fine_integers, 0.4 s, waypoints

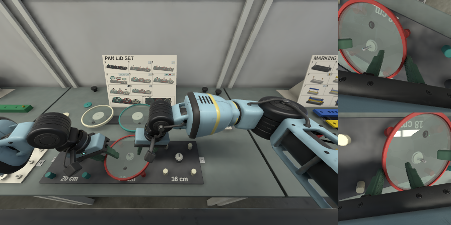R 382 91 63, -5 33 -94, -15 93 33, 46. L 358 228 63, 6 -33 -94, -15 93 -33, 45. Base. Head 0 46. Camera 179 0 496, 70 0 -72, 0 -100 0
38206,9078,6349,2505,-30676,-5226,4556,35795,22819,6348,-2525,30579,-5255,4515,0,0,0,-14,8017

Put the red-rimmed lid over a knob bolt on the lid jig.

38131,9252,5313,2557,-30650,-5378,4438,35860,22618,5284,-2512,30533,-5366,4388,7,15,0,-11,8014
